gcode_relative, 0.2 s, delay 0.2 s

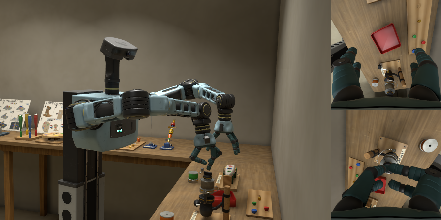R 507 8 229, 21 -3 -98, -85 -51 -17, 0, tips 1 0 132, 19 13 106, -19 13 105, -19 -13 105. L 477 271 245, 0 0 -100, 100 0 0, 112, tips 19 66 131, 19 -66 131, -19 -66 131, -19 66 131. Base. Camera 999 -1328 614, -45 88 -12, 89 46 3

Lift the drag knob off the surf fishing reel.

T1 G91 G1 X-0.1 Y1.2 Z0.0 A0.5 B1.1 C0.1 S0.0
T2 G91 G1 X0.1 Y0.4 Z-0.1
